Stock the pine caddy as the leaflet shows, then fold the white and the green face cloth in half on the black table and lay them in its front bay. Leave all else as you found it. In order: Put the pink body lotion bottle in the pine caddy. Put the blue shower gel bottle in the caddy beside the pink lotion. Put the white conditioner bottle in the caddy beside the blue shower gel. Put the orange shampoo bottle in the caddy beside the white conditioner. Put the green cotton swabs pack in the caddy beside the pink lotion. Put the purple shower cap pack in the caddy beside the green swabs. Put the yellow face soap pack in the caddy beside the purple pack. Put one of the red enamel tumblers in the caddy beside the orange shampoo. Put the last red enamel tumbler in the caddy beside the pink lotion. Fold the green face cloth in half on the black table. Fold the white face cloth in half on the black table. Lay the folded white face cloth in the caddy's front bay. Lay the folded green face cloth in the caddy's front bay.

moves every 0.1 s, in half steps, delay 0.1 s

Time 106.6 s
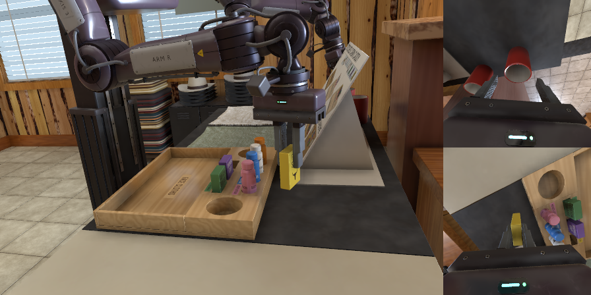C520 R525556393500600500417500556018e441512426 L608559566528594480558500582084e515481580

R471454547500490500500e479506520
R459476566500484500500e464512527
R453492576500482500500
R451498580502482501500
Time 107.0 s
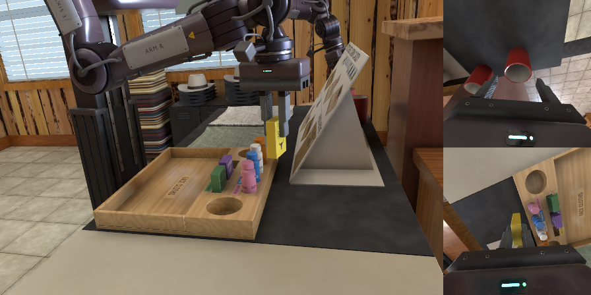C520 R519547405500600499412501548018e432514432 L608560566528594480558500582084e515481580

R451500580502482501500
R453502580500482500500
R453500580500482500500
R456502573502484501500
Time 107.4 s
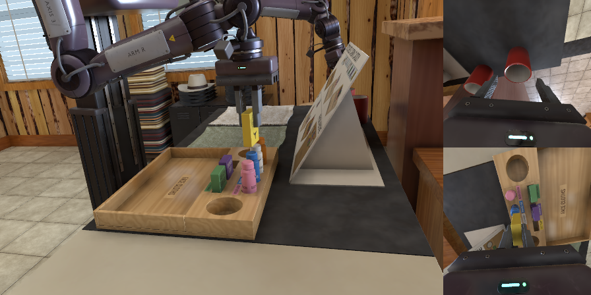C520 R510547421500600499407500537018e423515436 L608559566528594480558500582084e515481580

R462506563502486501500
R473520547502490501500
R484536530500494500500
R491540518
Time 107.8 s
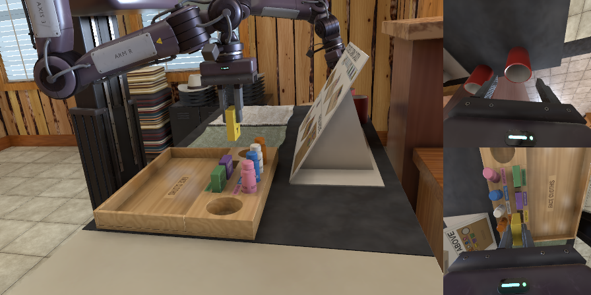C520 R502551436500600500404500527018e413515437 L608559566528594480558500582084e515481580

R494538509
R496532505
R497524503
R497520501
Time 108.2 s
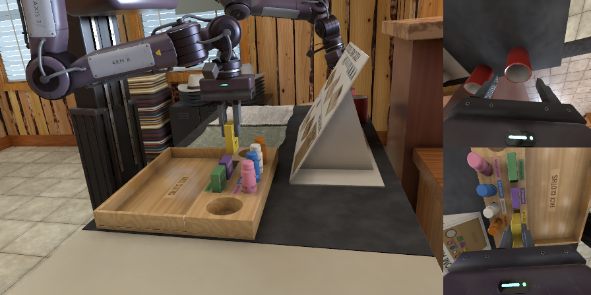C520 R501559438500600500403500526018e411515435 L608559566528594480558500582084e515481580

R498518499
R499516497
R499516497
R498510499
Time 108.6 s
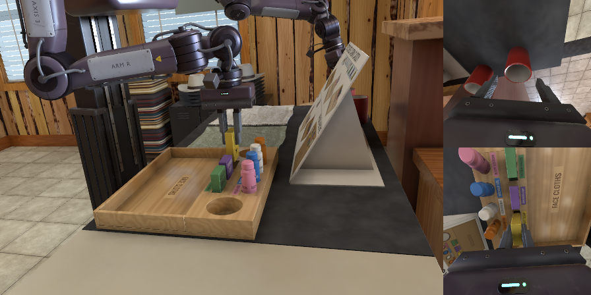C520 R501563438500600500403500526018e411515435 L608559566528594480558500582084e515481580

hold
hold
R494502498
R494508498
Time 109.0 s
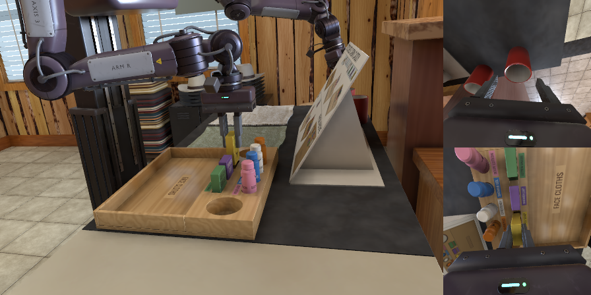C520 R501564438500600500403500526018e410515435 L608559566528594480558500582084e515481580

R494508498
R496508499
R498508499
R498506499
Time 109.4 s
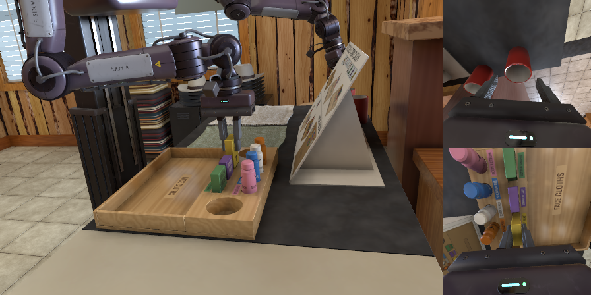C520 R501566438500600500403500526018e410515434 L608559566528594480558500582084e515481580

hold
hold
hold
R498506499
R498516499
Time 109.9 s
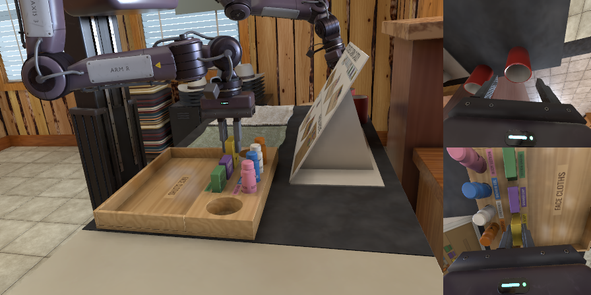C520 R501567438500600500403500526018e410515434 L608559566528594480558500582084e515481580

R498520499
R498518499
R498516499
R496514499
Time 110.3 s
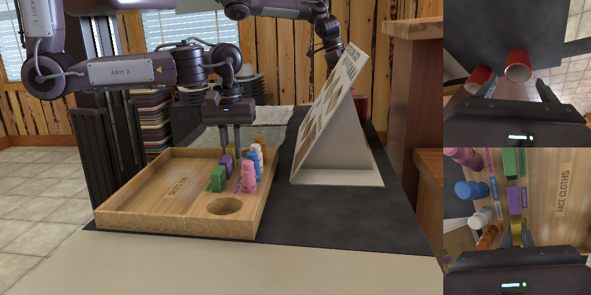C520 R501572438500600500404500526018e410515433 L608559566528594480558500582084e515481580

R498506499
hold
hold
R497500501500500500516
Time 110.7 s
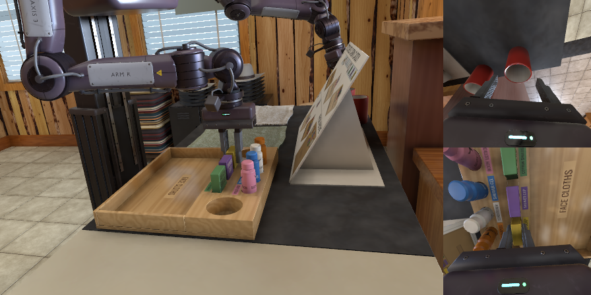C520 R501573438500600500403500526018e410515433 L608559566528594480558500582084e515481580

hold
hold
hold
R496498499
hold
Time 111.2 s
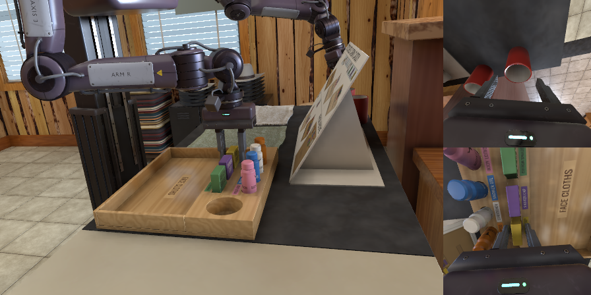C520 R501573438500600500403500526034e410515433 L608559566528594480558500582084e515481580

hold
hold
R498490499 L498506499
R498478499 L498514499
R498464499 L498522499
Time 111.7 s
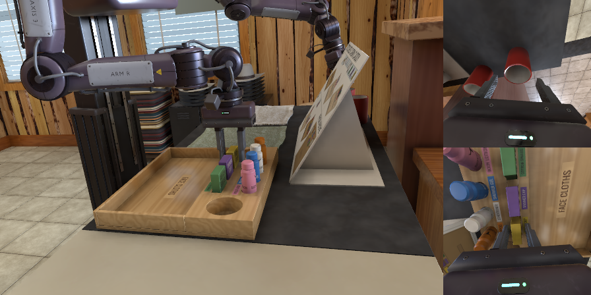C520 R501572438500600500403500526034e410515433 L608561566528594480558500582084e515481580

R497454497 L498528499
R494450493500502500500 L498530499
R488454487500504500500 L498530499
R477464472500512500500 L498530499
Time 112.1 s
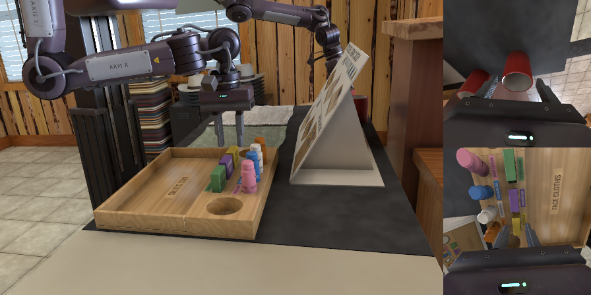C520 R500562437500600500404500527034e410515435 L609567566528594480558500582084e516483577

R464476454500520500500 L498526499
R453488440500526500500 L496520499
R445494431500530500500 L498514499
R443494426500532500500 L498504499
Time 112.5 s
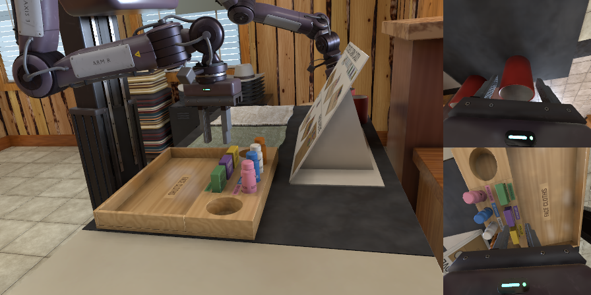C520 R492557426500600500410500543034e404514438 L609574566528594480558500582084e518485574

R441494425500534500500
R443496426500534500500e477490521
R444496424500532500500
R447496423500532500500
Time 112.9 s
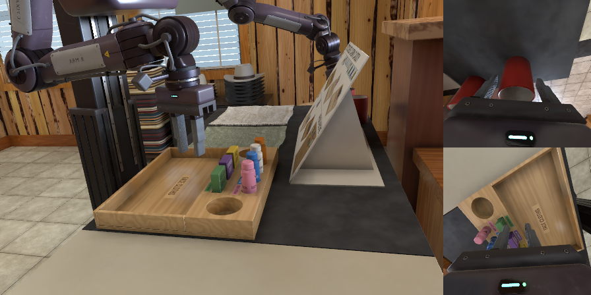C520 R478556407500600501425500566034e396511446 L609574566528594480558500582084e518485574

R450496424497534501504
R452496425497534501500
R453498423500532500506
R455498424500532500500
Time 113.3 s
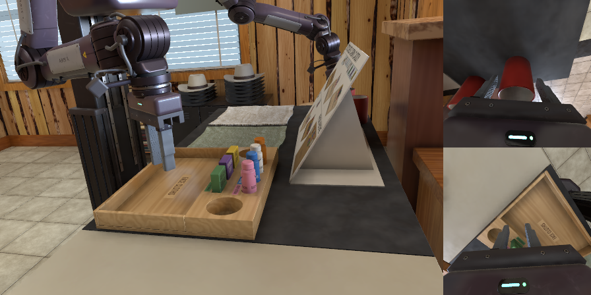C520 R467555390500600500445500583034e401511450 L609574566528594480558500582084e519485573

R458498426500534500509
R461500424498534499500
R462500423497532501512
R459498424499532502500
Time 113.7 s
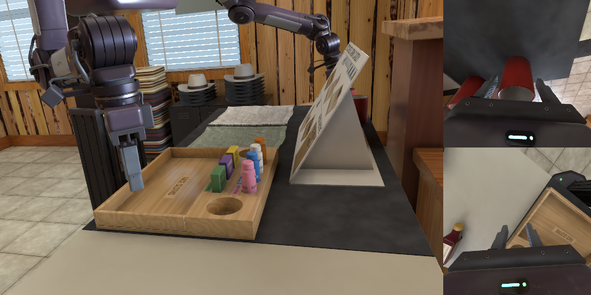C520 R459555373500600500468500595046e408513447 L609574566528594480558500582084e519485573

R460498426500532500500
R464500432500530500500
R468500440499526502504
R474500451497520501500
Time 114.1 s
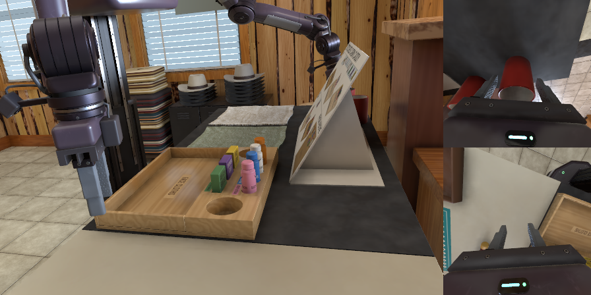C520 R452555360500600501488499599050e413515441 L609574566528594480558500582084e518485573

R479498461498516499500
R485498473500512500500
R490500483500508500500
R493500491
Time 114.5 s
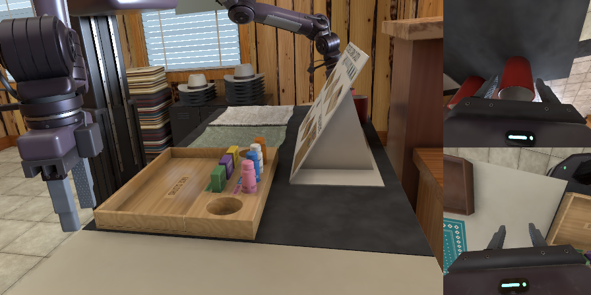C520 R448555352500600500499500600050e416515435 L609574566528594480558500582084e519485573

hold
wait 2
L496498499500500500495
hold
hold
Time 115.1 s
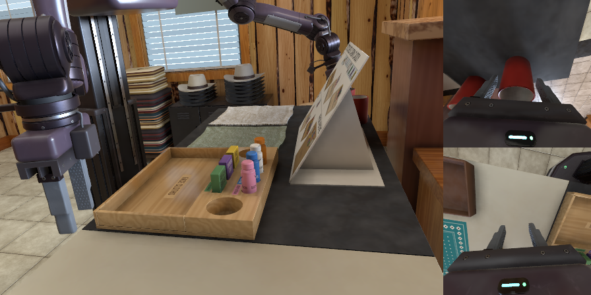C520 R448555352500600500500500600050e416515435 L609574566528594480558500582084e519485573

hold
L498496499500500500495
hold
L498498499500500500495
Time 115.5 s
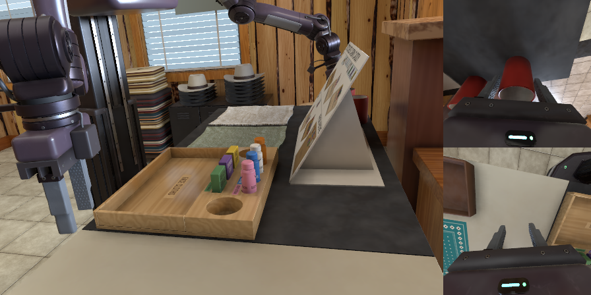C520 R448555352500600500500500600050e416515435 L609574566528594480558500582074e519485573

hold
L496498499500500500495
hold
L496496500500500500495
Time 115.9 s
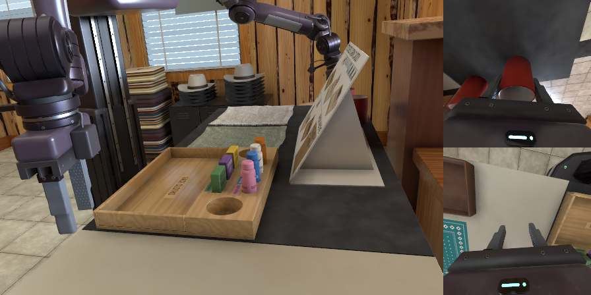C520 R448555352500600500500500600050e416515435 L609574566528594480558500582064e519485573

hold
hold
hold
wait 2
L496488500
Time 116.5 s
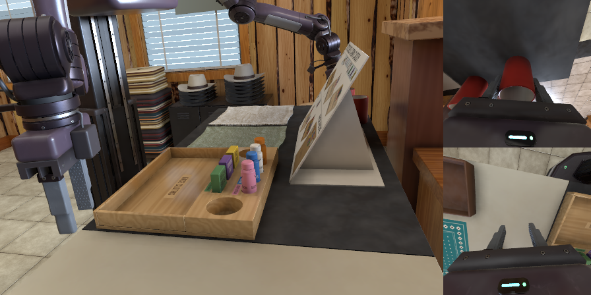C520 R448555352500600500500500600050e416515435 L609574566528594480558501582064e519485573

L494476500
L491464501
L487456501
L475456499
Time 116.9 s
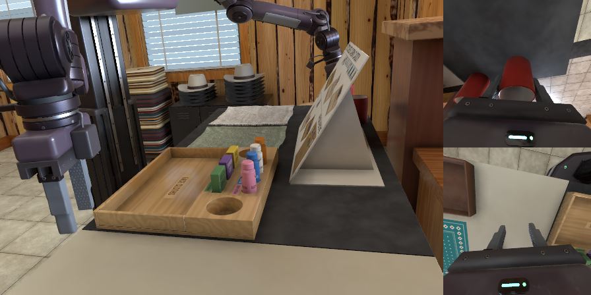C520 R448555352500600500500500600050e416515435 L608569566528594480558500582064e517484576

L464462494
L446476489
L432484488e436508531
L420490486
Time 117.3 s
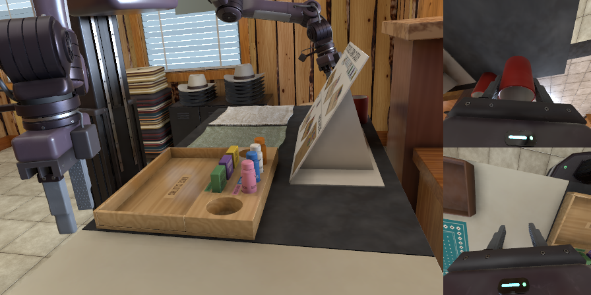C520 R448555352500600500500500600050e416515435 L597562564528594480558500582064e504483585

L413490485
L413490481
L414492477500502500500
L419492470500504500500
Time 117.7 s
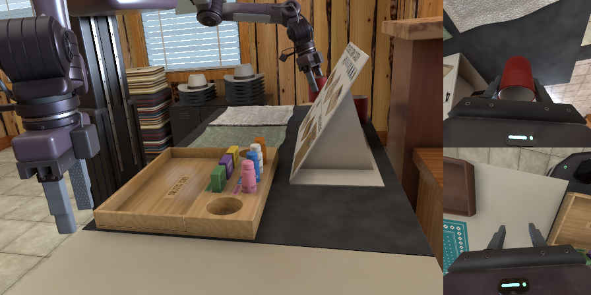C520 R448555352500600500500500600050e416515435 L580560561528594480558500582064e491484589

L422492463500508500500
L426494454500510500500
L431494447500512500500
L436496438500516500500
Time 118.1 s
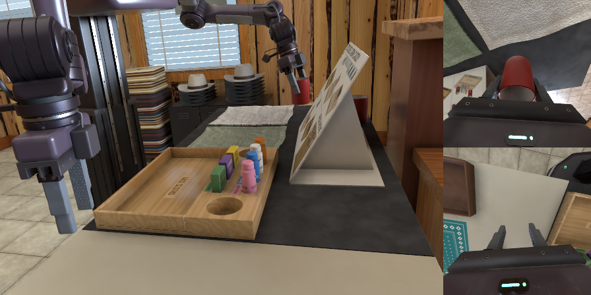C520 R448555352500600500500500600050e416515435 L562559551527594478563500577064e473485590

L440496433500518500500
L446496429500518500500
L452498425499520502500
L455498424497522501500
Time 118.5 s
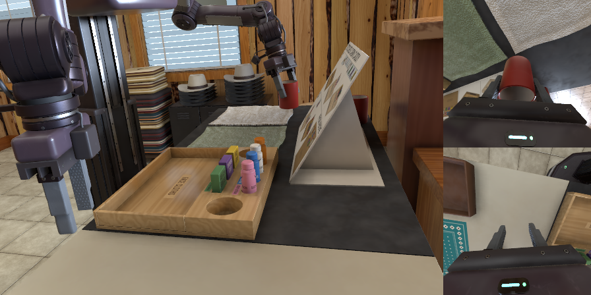C520 R448555352500600500500500600050e416515434 L550559535523594475574500568064e469486589

L455498424498522499500
L455498424500520500500
L455496424500520500500
L455496424500522500500
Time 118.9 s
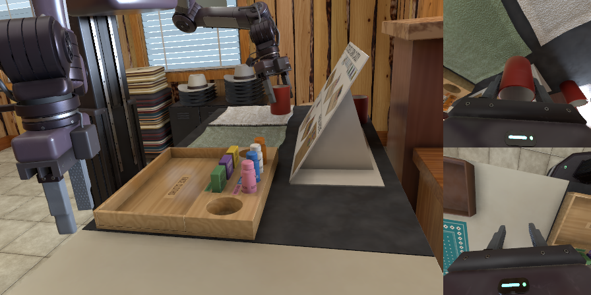C520 R448555352500600500500500600050e416515434 L542558520519594472583500556064e470488588

L457498425500522500500
L457498423498520499500
L457498423498520499500
L460498422500522500500
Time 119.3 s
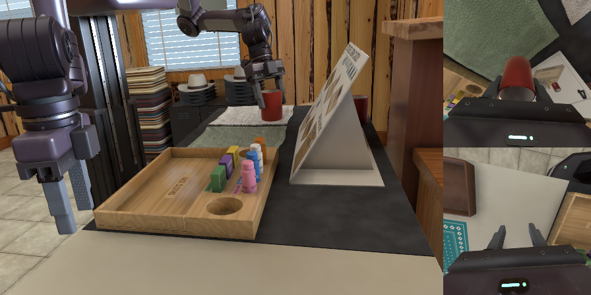C520 R448555352500600500500500600050e416515435 L532558503515594469591500542064e474492585

L462498423500522500500e528540455
L464498421499520502500
L465498420499520502500
L467498420500520500500
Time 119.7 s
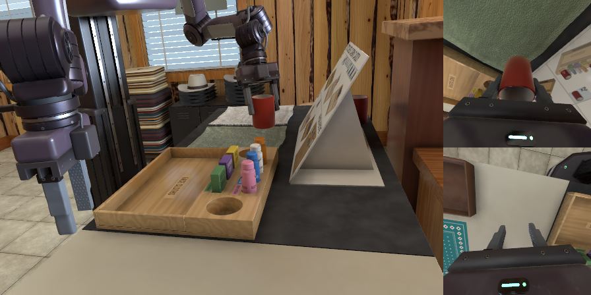C520 R448555352500600500500500600050e416516435 L524558485509594467596500527064e480500576

L469498421498520499500
L471498420498520499500
L473498423500520500500
L476498430500518500500
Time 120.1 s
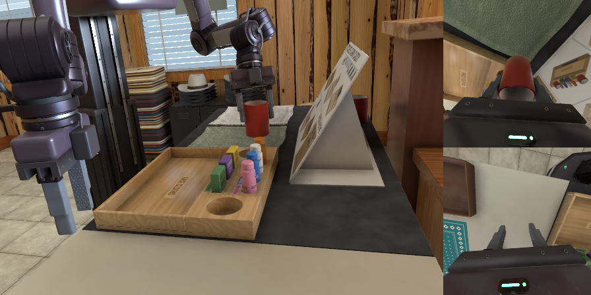C520 R448555352500600500500500600050e416516435 L517558465504594466600500510064e488509558

L478498442500516500500e509518439
L483500457500512500500
L486504469500506500500
L493510480
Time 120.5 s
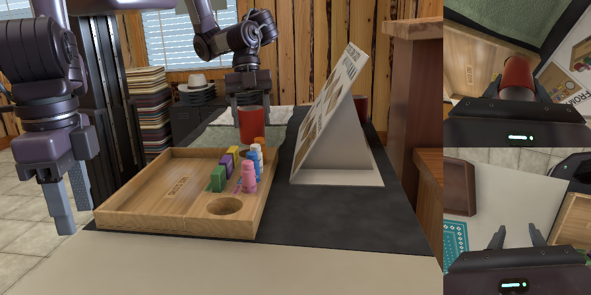C520 R448555351500600500500500600050e416515435 L513559454500594466600500501064e490512547

L495514490498502499500
L496514494
L497512497
L498506499
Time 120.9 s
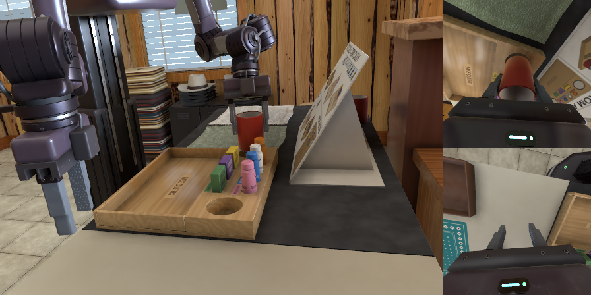C520 R448555352500600500500500600050e416515435 L513562452500594466600500500064e490512548

hold
L499500502
L499500502
hold
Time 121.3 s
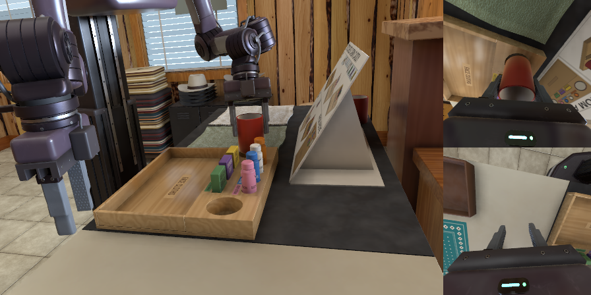C520 R448555351500600500500500600050e416515435 L513562452500594466600500500064e490512549

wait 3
L500498504
hold
hold
L499500502
hold
L497500501
L497504501
